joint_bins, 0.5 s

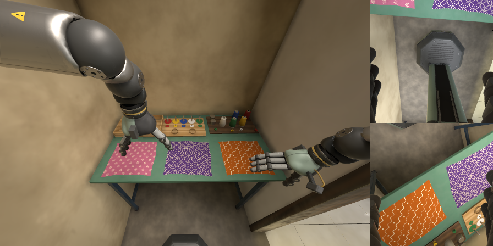R joints 46 101 -38 138 -68 24 67, 348 -318 1072, 12 40 -91, 30 86 42, 126, tips 0 -75 145, 23 74 147, 0 74 147, -23 74 147. L joints 141 32 -112 128 -69 38 -86, 391 126 1177, 0 0 -100, 0 -100 0, 126, tips 0 76 145, 23 -74 147, 0 -74 147, -23 -74 147. Torso joints 781. Base. Head 0 42. Camera 135 -1 1517, 74 0 -67, 0 -100 0

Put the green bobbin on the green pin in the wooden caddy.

170 88 73 123 127 113 132 255 128 128 128 128 128 128 128 128 128 128 128 128 128 128 128 128 128 128 128 255 128 128 128 128 128 128 128 128 128 128 128 128 128 128 128 128 128 128
